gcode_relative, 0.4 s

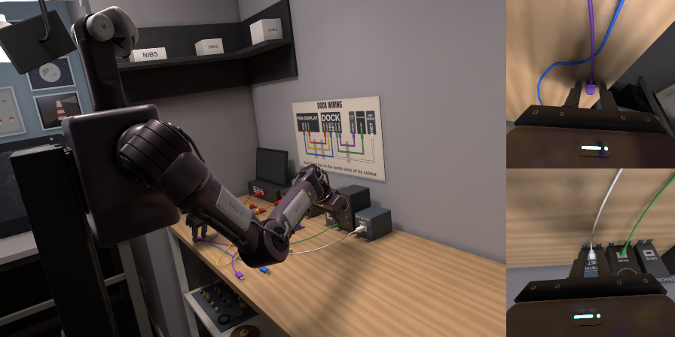R 664 -46 95, 51 -2 -86, 3 100 0, 21. L 340 432 16, -10 36 -93, -96 -28 0, 34. Base. Camera -85 -836 554, 48 85 -22, 84 -52 -15

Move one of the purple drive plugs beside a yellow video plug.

T2 G91 G1 X0.0 Y0.0 Z0.0 A0.0 B0.0 C0.0 S0.0
